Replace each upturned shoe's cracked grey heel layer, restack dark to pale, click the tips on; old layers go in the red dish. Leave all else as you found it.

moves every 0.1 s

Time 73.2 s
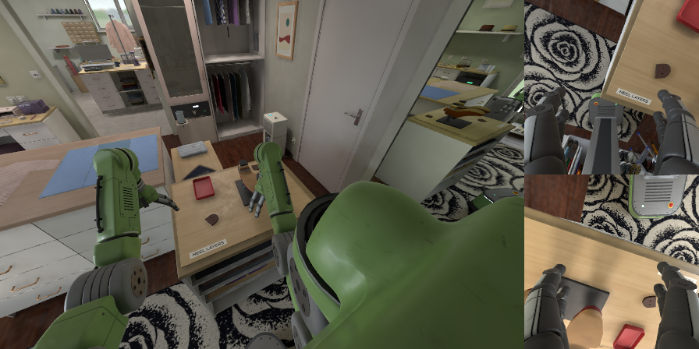C541 R507651371500600500429500429126t518426647i518574647m482574647r482426647e522615300 L404638344500600500571500571126t518574647i518426647m482426647r482574647e430602275 E455541

hold
R500502497 L500501496
hold
hold
hold
L500500498 B500500499
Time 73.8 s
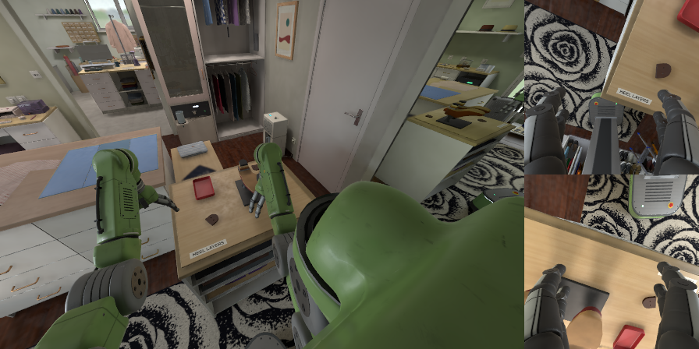C541 R507651371500600500429500429126t518426647i518574647m482574647r482426647e522615299 L404638343500600500571500571126t518574647i518426647m482426647r482574647e430602274 E455541

B502499495
B504498486
B507496476
B510494467
L501501500 B513492458
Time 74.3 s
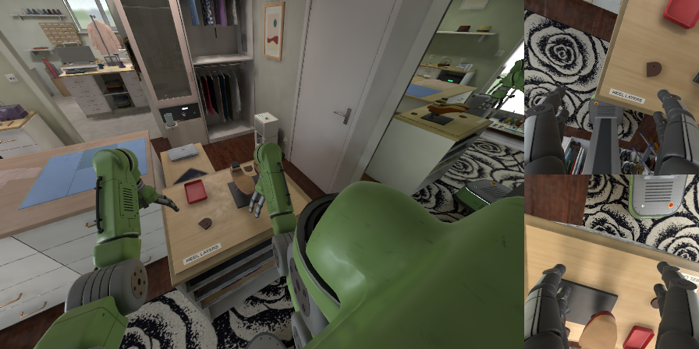C541 R507651372500600500429500429126t518426647i518574647m482574647r482426647e522615301 L404638344500600501571499571126t518574647i518426647m482426647r482574647e430602276 E455541

B515491450
B517489443
B518488437
B520487432
B521486427
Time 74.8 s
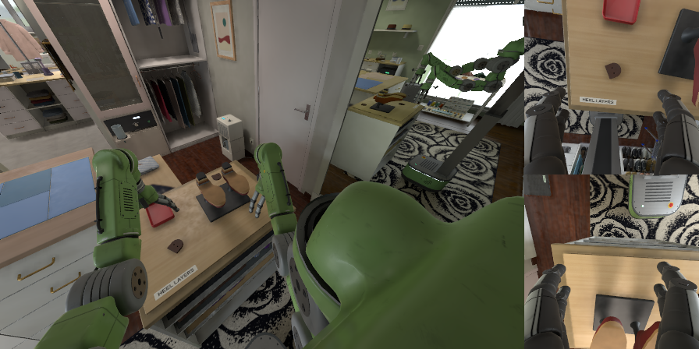C541 R507651371500600500429500429126t518426647i518574647m482574647r482426647e524615300 L404638343500600500571500571126t518574647i518426647m482426647r482574647e431602278 E455541

B522485424
B522485421
B523485421
B523485421
B523485421
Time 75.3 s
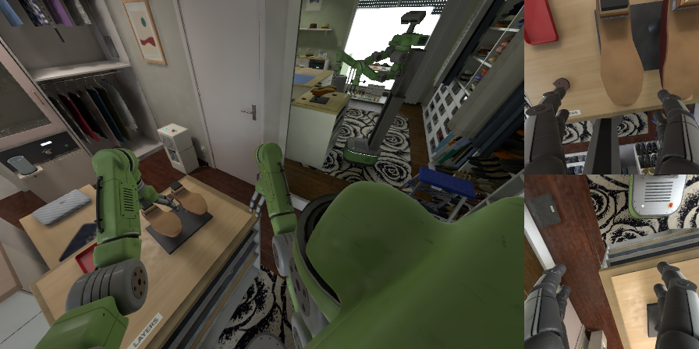C541 R507651371500600500429500429126t518426647i518574647m482574647r482426647e522615299 L404638343500600500571500571126t518574647i518426647m482426647r482574647e430602274 E455541

B522486424
B521486428
B519487432
B518488437
B516490444
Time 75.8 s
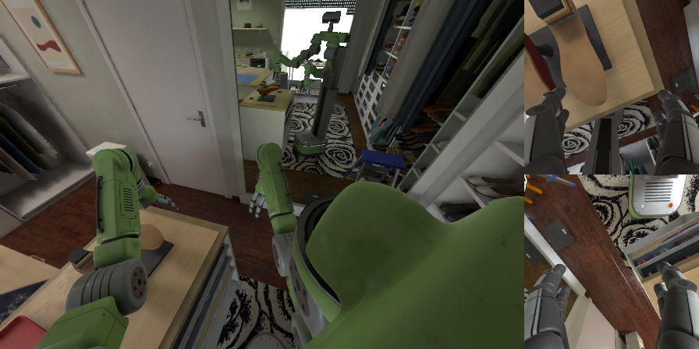C541 R507651371500600500429500429126t518426647i518574647m482574647r482426647e522615299 L404638343500600500571500571126t518574647i518426647m482426647r482574647e430602274 E455541

B514491452
B512493460
B510495468
B507496477
B504497486
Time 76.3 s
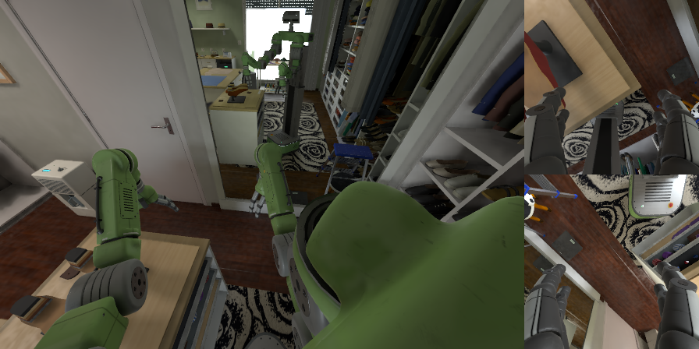C542 R507651370500600500429500429126t518426647i518574647m482574647r482426647e522615299 L404638343500600500571500571126t518574647i518426647m482426647r482574647e430603274 E455541

hold
hold
hold
hold
R500501499
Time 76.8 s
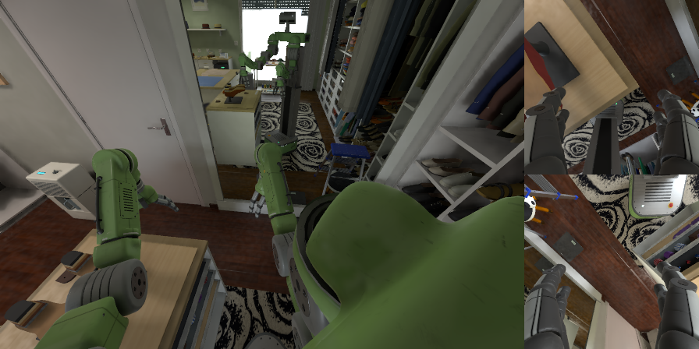C541 R507651371500600500429500429126t518426647i518574647m482574647r482426647e522615300 L404638343500600500571500571126t518574647i518426647m482426647r482574647e430603275 E455541

hold
hold
hold
hold
hold
